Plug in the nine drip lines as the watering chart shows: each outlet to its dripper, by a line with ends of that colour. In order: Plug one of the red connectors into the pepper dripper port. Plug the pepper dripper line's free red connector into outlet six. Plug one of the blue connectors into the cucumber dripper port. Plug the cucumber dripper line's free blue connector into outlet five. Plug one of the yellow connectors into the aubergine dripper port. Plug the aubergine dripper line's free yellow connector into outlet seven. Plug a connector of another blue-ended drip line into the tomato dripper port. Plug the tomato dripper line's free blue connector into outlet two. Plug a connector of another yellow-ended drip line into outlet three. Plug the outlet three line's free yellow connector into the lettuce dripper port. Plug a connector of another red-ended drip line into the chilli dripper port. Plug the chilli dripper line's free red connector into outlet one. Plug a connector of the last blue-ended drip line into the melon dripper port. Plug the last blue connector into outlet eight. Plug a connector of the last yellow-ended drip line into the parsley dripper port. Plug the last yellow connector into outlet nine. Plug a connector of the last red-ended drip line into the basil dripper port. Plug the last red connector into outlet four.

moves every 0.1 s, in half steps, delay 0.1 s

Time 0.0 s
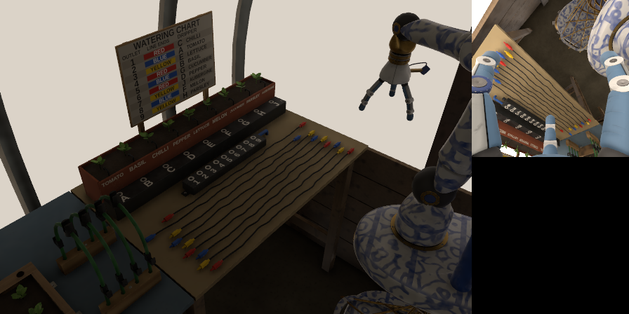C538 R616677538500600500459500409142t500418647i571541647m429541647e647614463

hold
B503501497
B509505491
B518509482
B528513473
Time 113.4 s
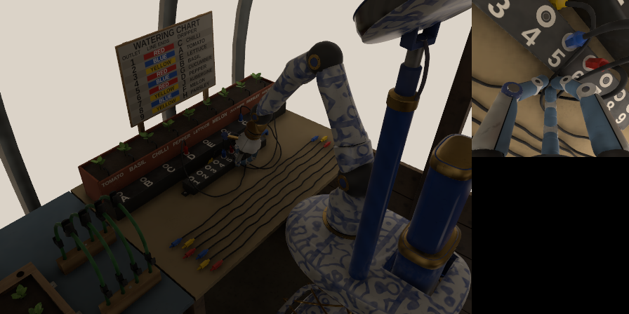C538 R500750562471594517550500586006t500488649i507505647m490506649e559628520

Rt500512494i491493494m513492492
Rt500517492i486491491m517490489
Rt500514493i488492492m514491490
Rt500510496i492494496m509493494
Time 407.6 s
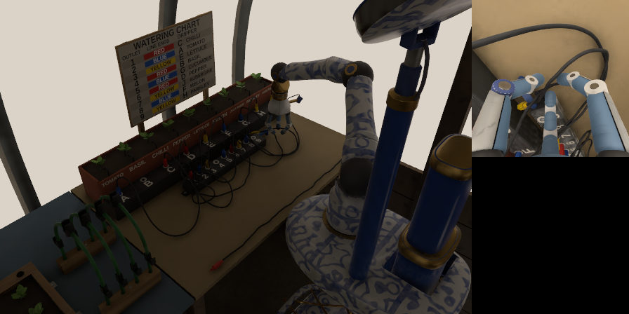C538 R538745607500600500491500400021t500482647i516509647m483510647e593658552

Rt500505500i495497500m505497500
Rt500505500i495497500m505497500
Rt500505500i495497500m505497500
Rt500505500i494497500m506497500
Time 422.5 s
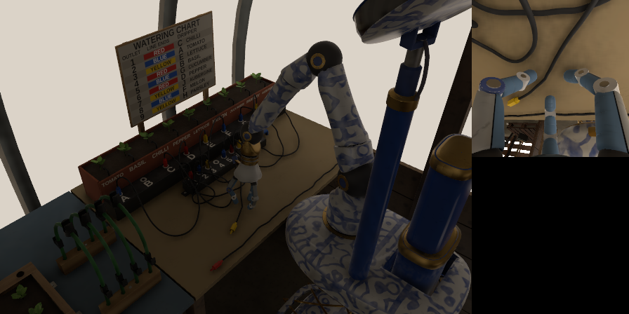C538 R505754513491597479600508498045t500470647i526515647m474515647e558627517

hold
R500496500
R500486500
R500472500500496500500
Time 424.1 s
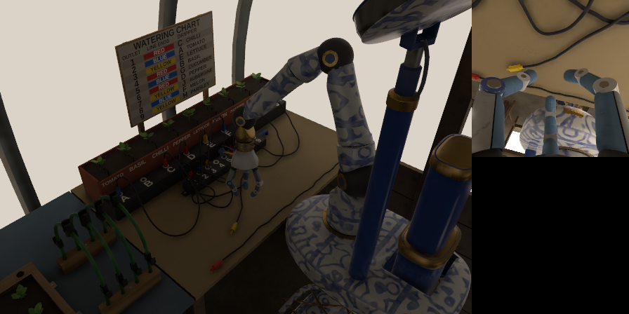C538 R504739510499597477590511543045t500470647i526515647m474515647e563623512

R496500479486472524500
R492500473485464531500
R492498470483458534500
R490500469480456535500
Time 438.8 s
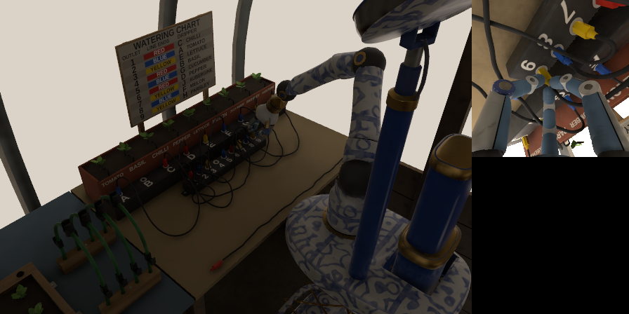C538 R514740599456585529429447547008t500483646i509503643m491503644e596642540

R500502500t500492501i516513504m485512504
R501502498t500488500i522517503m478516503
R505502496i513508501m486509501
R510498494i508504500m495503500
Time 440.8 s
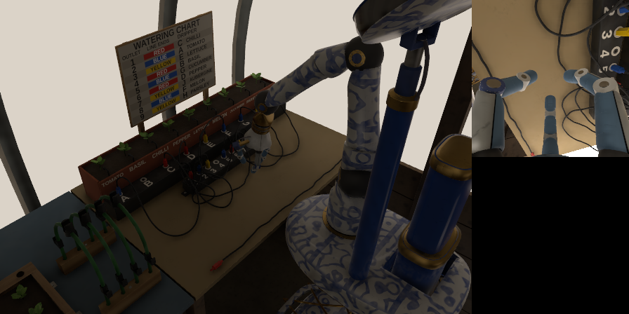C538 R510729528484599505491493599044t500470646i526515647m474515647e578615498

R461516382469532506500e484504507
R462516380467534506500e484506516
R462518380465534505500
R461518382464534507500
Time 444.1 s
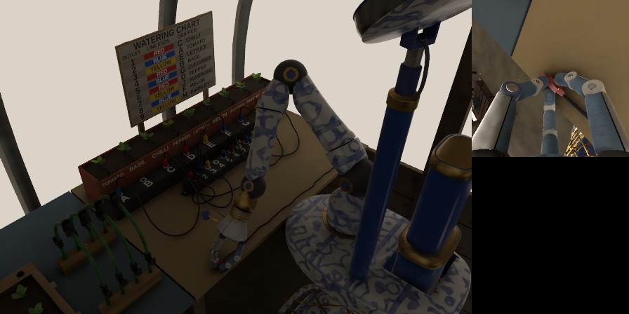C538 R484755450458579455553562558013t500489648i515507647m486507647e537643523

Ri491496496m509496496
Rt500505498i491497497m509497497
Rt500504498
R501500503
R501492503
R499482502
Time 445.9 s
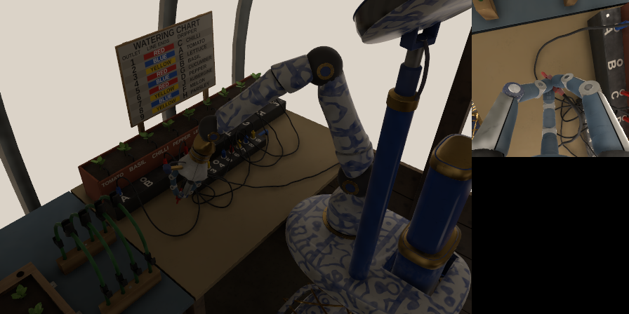C538 R454718487457590501489494599002t500496643i511504646m489503646e552620493

R423488595558476508500t500509495i481491488m519492488
R421490595557476505500t500510494i481491487m520491487
R423496592556478502500i480491487m521491486e442532497
R428502586553480500500
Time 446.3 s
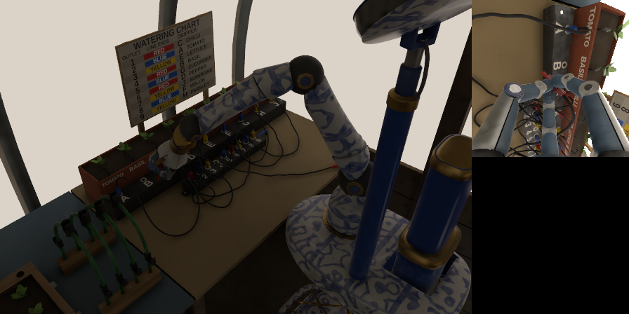C538 R437715509451582529472454584002t500496643i511504646m489503646e541625491

R436518572548480500500
R447538557542480499500
R459558539536482497500
R472570525529484498500
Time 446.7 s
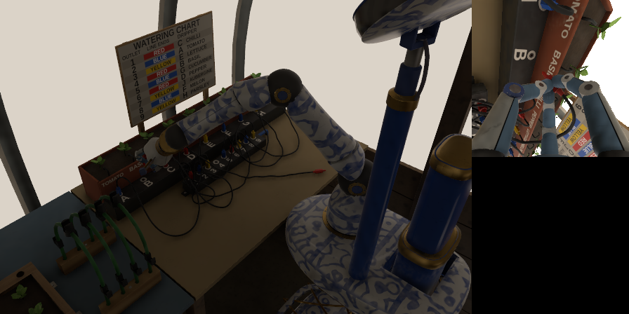C538 R424720525447570548461429559002t500496643i511504646m489503646e528634490

R480570514520488497500
R488560509514492496500
R494542506508494498500
R496524502
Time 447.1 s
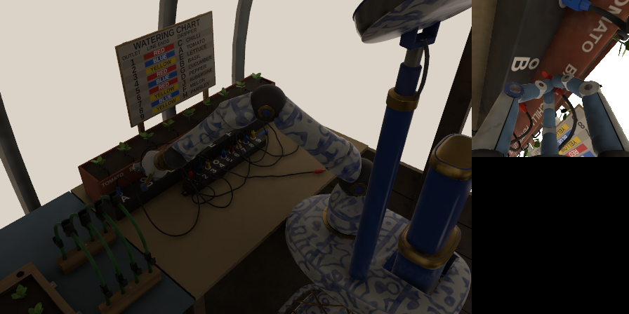C538 R419733529444564553455423545002t500496643i511504646m489503646e519642487

R499512502
hold
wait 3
R500502500
R500504500
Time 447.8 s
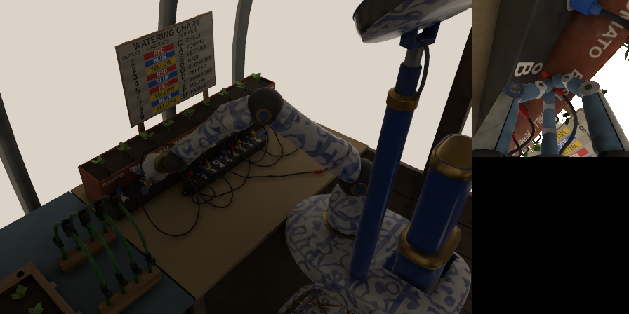C538 R419735529444563553455423545002t500496643i511504646m489503646e517644486

hold
hold
hold
R501500498500500496500
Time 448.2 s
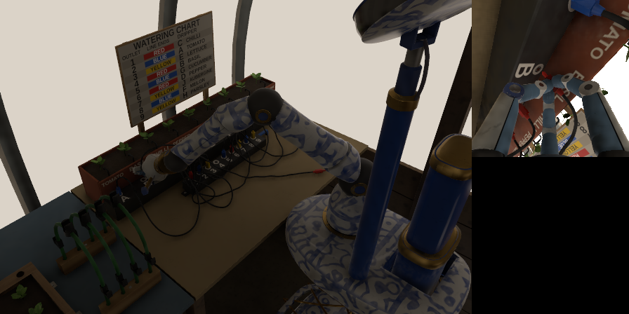C538 R419735529444563553455423545002t500496643i511504646m489503646e517645486

R501502498502500492500
R501504498502500492500
R501506498502500492500
R501506498501500494500
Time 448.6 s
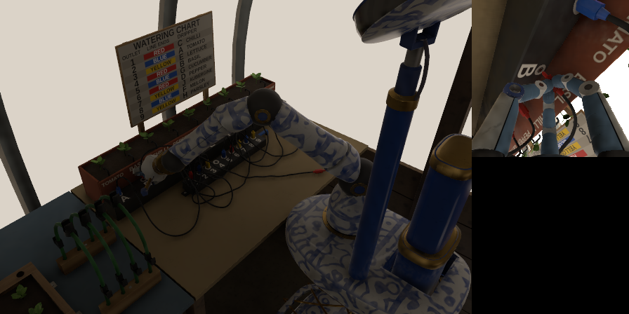C538 R419736529447566554451425544002t500496643i511504646m489503646e517645487

R500506500
R500508500
R500506500
hold
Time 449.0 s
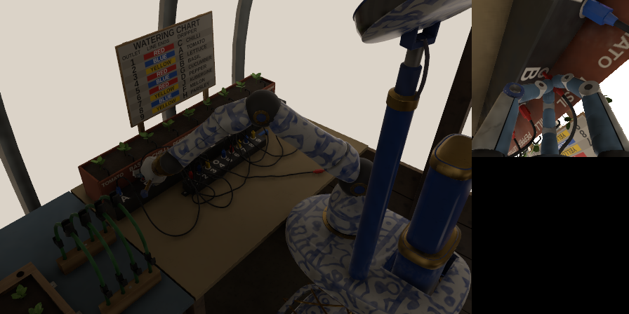C538 R419738528448566554449425543002t500497643i511504646m489503646e516646487

hold
R500506500
R500510500
R500514500
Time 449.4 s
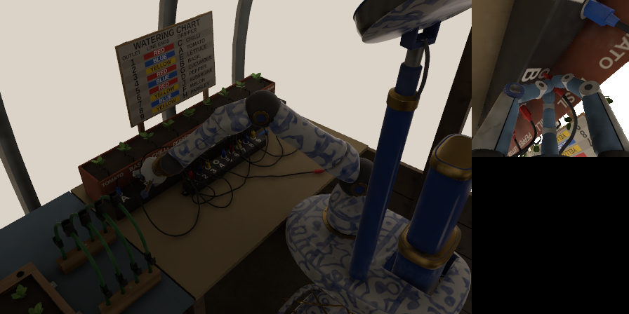C538 R419738528448566554450425543002t500497643i511505646m489504646e516647487

R500514500
R500510500
hold
hold
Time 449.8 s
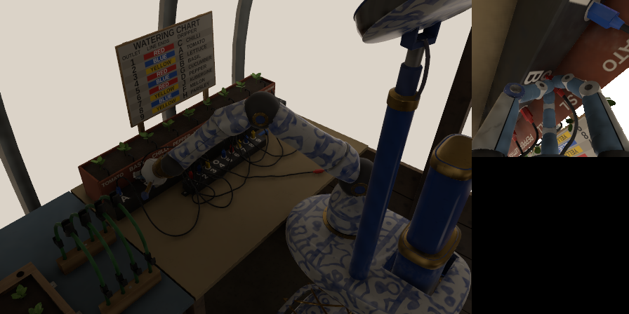C538 R419739528448566554450425543001t500498643i511505646m489504646e515647487

R500502500t500508495i481490487m520491486
R500498500t500502498i486493491m515494491
R503494499496500495500t500492502i496499497m504500497
R503488499489500491500t500486504i504504501m496505501
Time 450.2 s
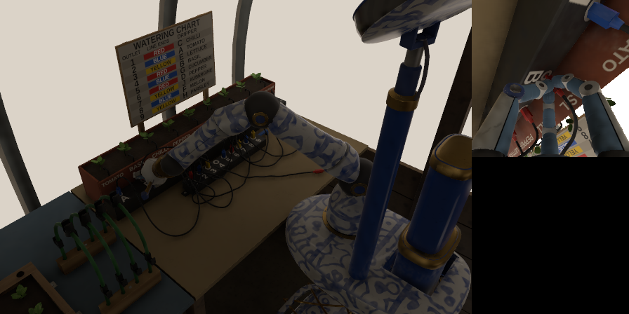C538 R419739528449567554449426543002t500496643i511504646m489503646e515647487

R501476503482500487500t500487503i505505501m495507501
R497466505476500482500t500491502i505506501m495507501
R495478509474500481500i503503501m497504501
R492492509477500484500i501501500m499501500
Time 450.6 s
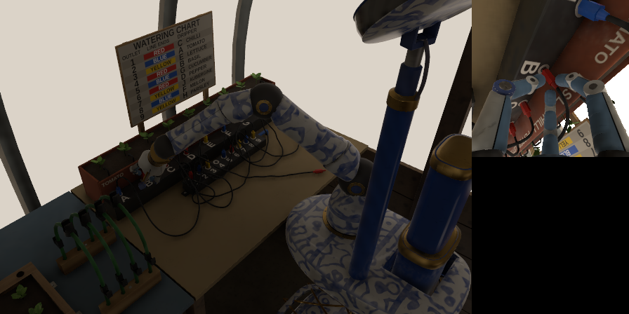C538 R419734529457579543442439553020t500483646i515509646m484509646e518646496

R494498506487498490500i500499500m500499500
hold
hold
hold
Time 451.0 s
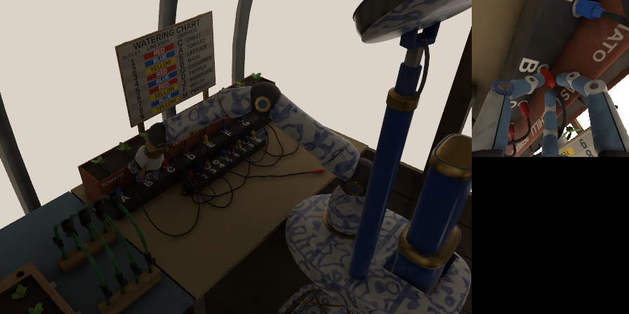C538 R419734529461585536438447558021t500482646i516509646m484509647e518649503

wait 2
Ri491495496m509495496
Ri490494495m510494495
Ri490494495m510495495
Ri490495494m510495494
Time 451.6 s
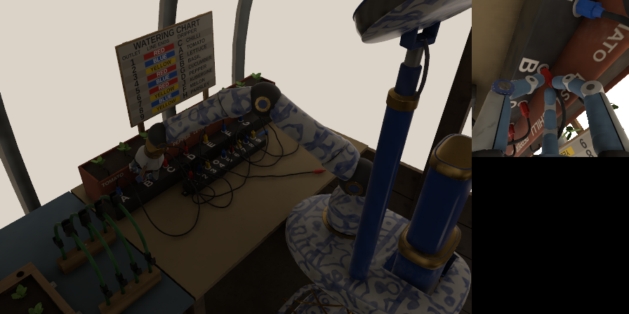C538 R419734529461585536438447558011t500482646i510505644m490505644e518649503

Ri490496494m510496494
hold
Ri491498495m509498495
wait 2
R498514499
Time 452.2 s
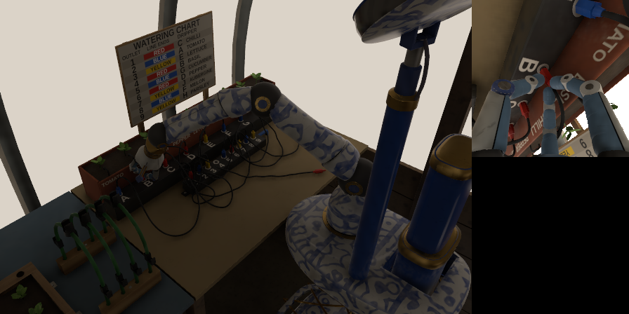C538 R418734529461585536438447558009t500482646i509503643m491503642e518649503

R498526499
R498534499
R498538499i492496496
R500536500i491496496
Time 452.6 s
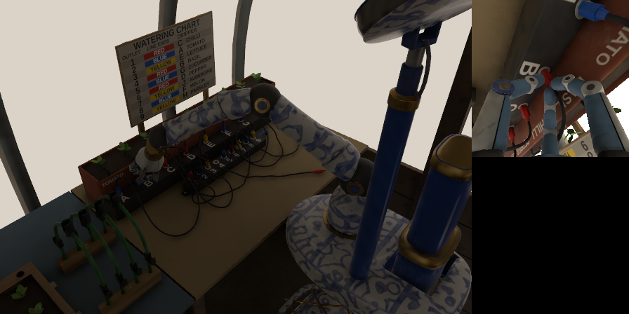C538 R418736529461584537438446557010t500482646i509505642m491505642e517651503

R500538500i495497498m506497498
R498538503
hold
R494536506
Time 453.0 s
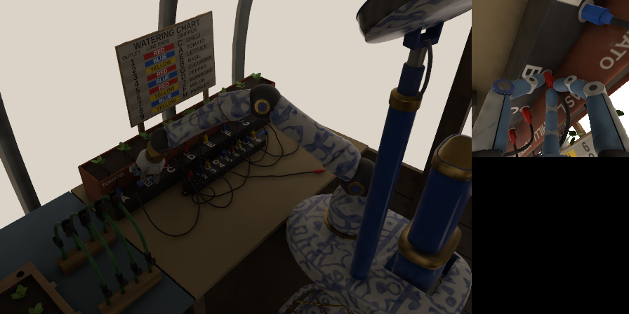C538 R419737529460584537439445557013t500482646i509509642m491508641e517650502

hold
R493536508
R493534508
R494524506
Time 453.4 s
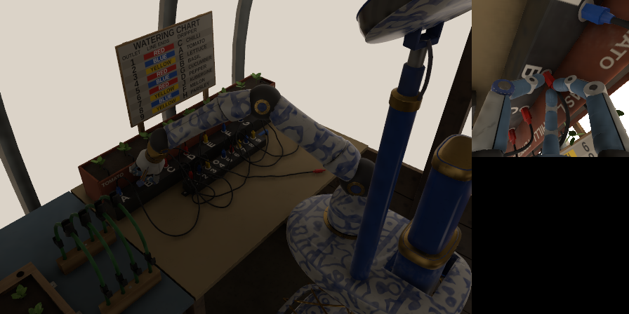C538 R418737529460583537439445557012t500482646i509508641m491507641e516651502

R495510504
R497498505
R498490503m504498499
R499490502m503500499
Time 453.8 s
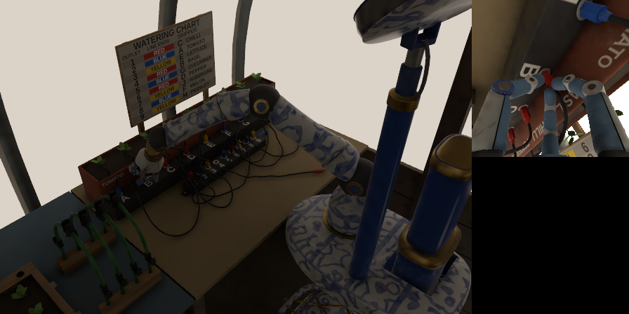C538 R418736529461584537438446557010t500482646i509505642m491504642e517651502

Ri495500498
R500494500i496500499
Rm504502499
Ri496499499m504501499
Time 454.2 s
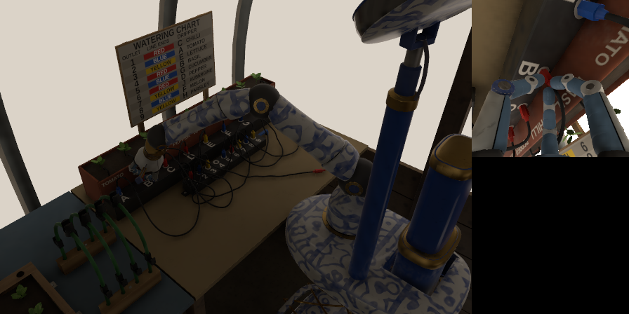C538 R418735529461585536438447558009t500482646i509503642m491503642e517650503

hold
hold
R499496502
hold
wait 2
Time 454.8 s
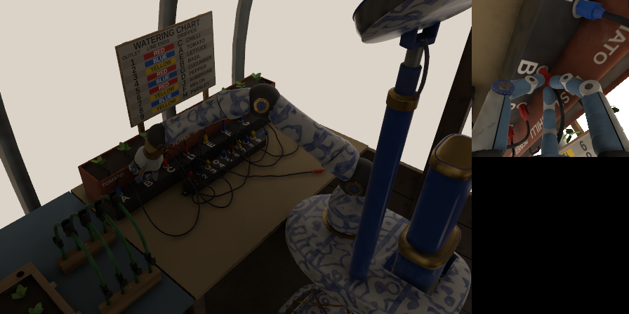C538 R418735530461585536438447558008t500482646i509502643m491502642e517650503

R502500501t500495500i513511504m486511505
R502502501t500489500i520517504m479516505
R501502498t500489500i523518503m475518504
R503504495i510507501m481513501
R509498492i502500500m488508500
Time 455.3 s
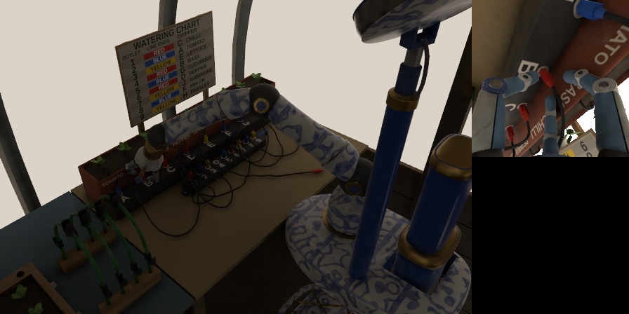C538 R418735529461585536438447558046t500472646i527517646m472517647e517650503

R516490488
R526484478499500497500i498498500m498501500
R540478470500498496500m502499500e529464493
R561472461501492489500i499499500m504497500
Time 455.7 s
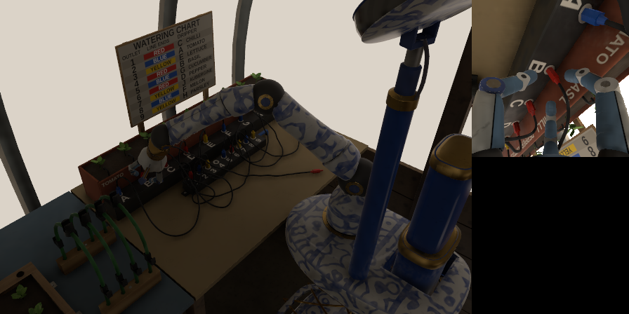C538 R423733525462585536437447557053t500470646i527516647m464522647e519646501

R580470456504488481500m508494500
R596472456504484472500m508494500
R607474457504480465500
R614478466504480461500
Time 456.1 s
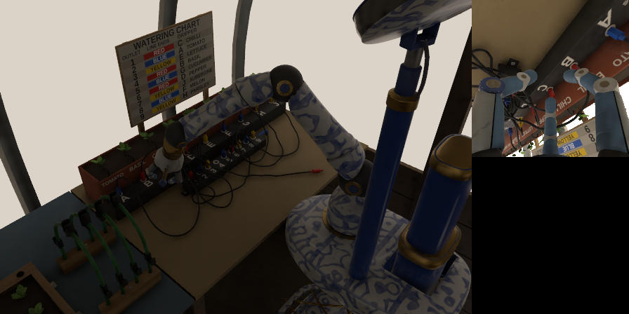C538 R442727516471589536424456548046t500470646i526515647m471517647e530634498

R616484474505480459500m502499500
R615492492506480457500
R614500510506480457500
R614510530506482457500
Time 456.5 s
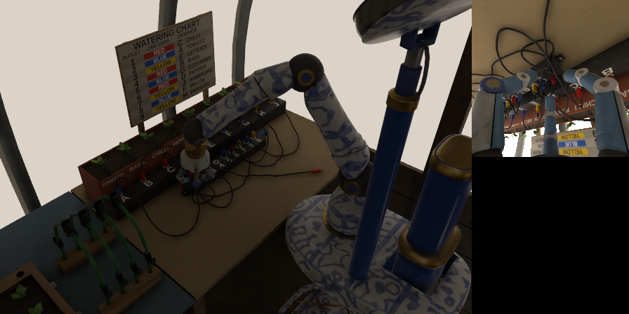C538 R468724512492592537408479532044t500470646i526515647m474515647e542626495

R616518543504484456500
R615520549501484457500e524492518
R614520551498486460500
R615520553497490461500
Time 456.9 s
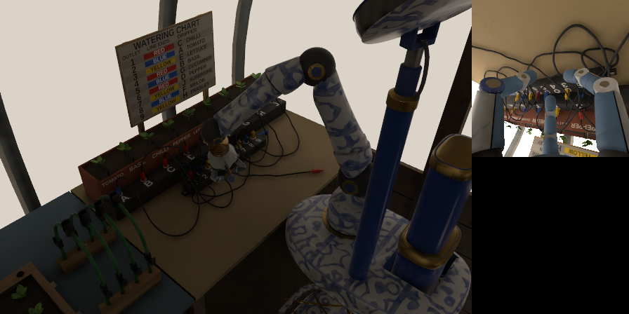C538 R494728522514591540402507519044t500470646i526515647m474515647e549622496

R616520552494490462500
R617520553488490464500
R617520553486492464500
R615520553482494467500
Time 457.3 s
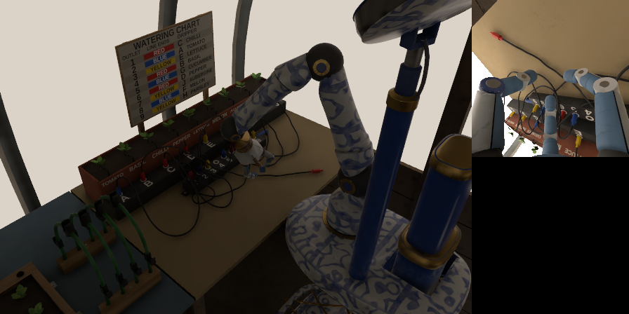C538 R520732533535586536406534510044t500470646i526515647m474515647e554621499

R615520553480494470500
R614520551479492472500
R610524549478494474500
R602532547478494478500
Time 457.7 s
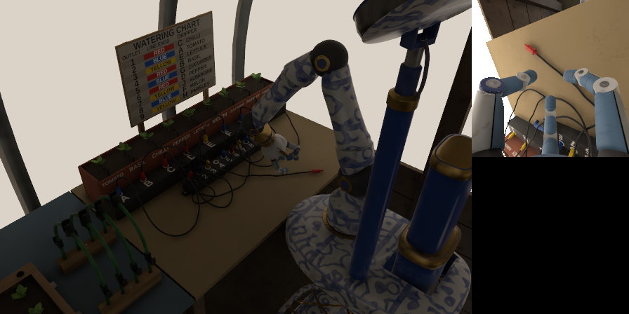C538 R545736544552582526416554498044t500470646i526515647m474515647e558621505

R591536542479496484500e514520556
R575538533481498489500e513522554
R557538525485498494500
R537528516490498497500
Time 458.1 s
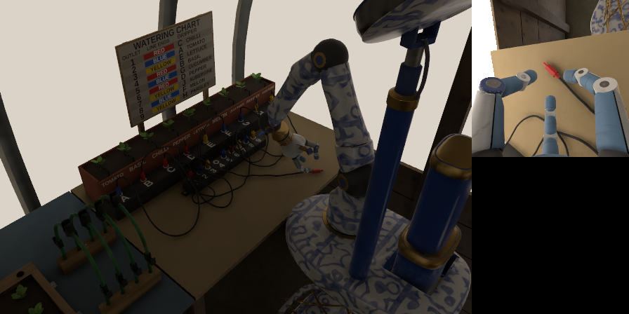C538 R564744552559579515422561487044t500470646i526515647m474515647e561625516

R522518510495500497500
R510510506
R503502502500500500500
hold
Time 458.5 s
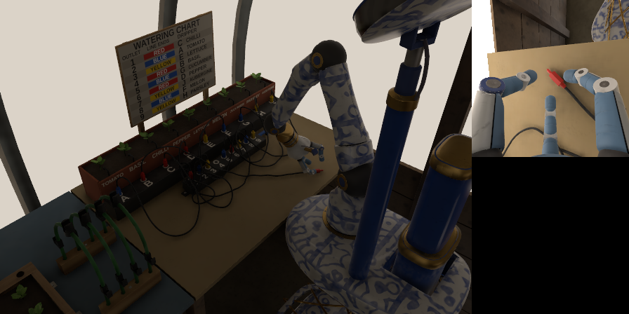C538 R568748554561579512423562484044t500470646i526515647m474515647e562628521

hold
hold
hold
R500502500
R499502502
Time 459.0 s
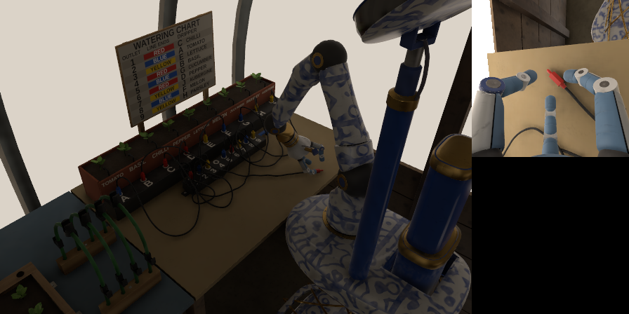C538 R568748554560579512423562484044t500470646i526515647m474515647e562628521

hold
hold
hold
R505508503500504500500t500504500i496498500m505497500
R510518503500506500500
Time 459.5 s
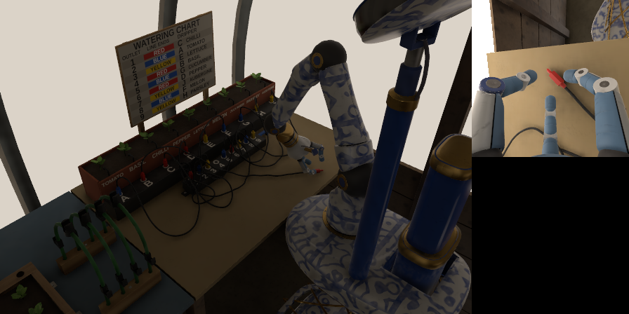C538 R568748555560579512423562484044t500470646i526515647m474515647e562628521

R511526504500506500500t500504500i496498500m505497500
R509528505500504500500t500504500i496498500m505497500
R505524503t500504500i496498500m505497500
R502516501t500504500i496498500m505497500
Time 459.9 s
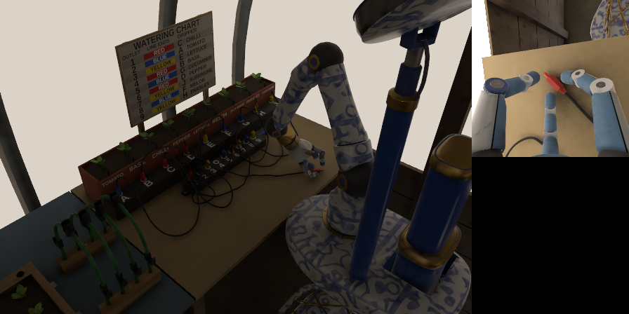C538 R570753555561579509422562488034t500475646i522513647m479512647e560632526

Rt500504500i496498500m505497500
R500504500t500504500i496500501m505499500
Rt500504500i496500501m505499500
Rt500504500i496500501m505499500
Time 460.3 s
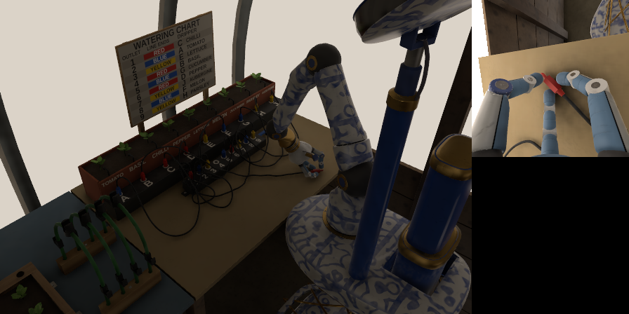C538 R570755555561579509422562488021t500480646i517508646m485507646e560633527

Rt500504500i500502500m501501500
Rt500504500
Rt500504500
Rt500505500
